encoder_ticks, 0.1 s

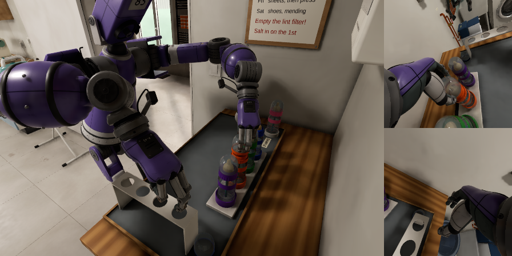R joints 144 65 -120 106 76 -65 54, 528 -317 1144, 0 1 -100, 99 -17 0, 64, tips 15 7 124, 24 86 125, 6 86 126, -10 40 66. L joints 116 27 -97 80 104 -51 -11, 570 3 1086, -1 0 -100, -50 87 1, 49, tips 15 -15 124, 23 -79 125, 5 -79 125, -10 -42 56. Torso joints 487. Base. Camera 733 -527 1477, -47 71 -53, 84 54 -2
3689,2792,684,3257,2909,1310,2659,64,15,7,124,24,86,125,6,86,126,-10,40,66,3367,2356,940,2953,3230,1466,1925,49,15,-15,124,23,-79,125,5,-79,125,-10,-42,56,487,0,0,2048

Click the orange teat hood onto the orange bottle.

3689,2792,684,3257,2909,1310,2660,64,15,6,124,24,86,125,6,86,126,-10,41,66,3361,2359,938,2959,3222,1474,1927,34,17,-43,117,22,-63,122,6,-66,121,-10,-42,56,487,0,0,2048
